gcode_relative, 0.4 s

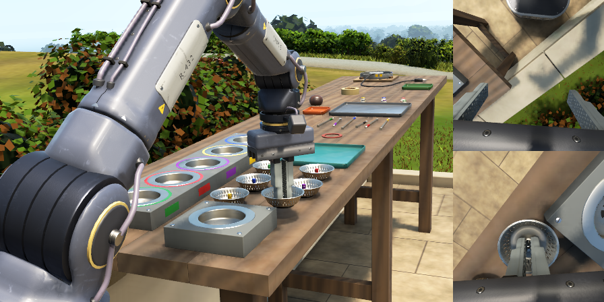R 402 -598 868, 0 0 -100, 0 100 0, 6. L 444 -41 1106, 0 0 -100, 0 100 0, 110. Camera -523 -188 1191, 92 -31 -23, -33 -94 -6

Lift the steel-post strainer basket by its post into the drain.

T1 G91 G1 X-11.8 Y52.6 Z46.1 A0.0 B0.0 C0.0 S0.0
T2 G91 G1 X-0.2 Y0.3 Z0.1
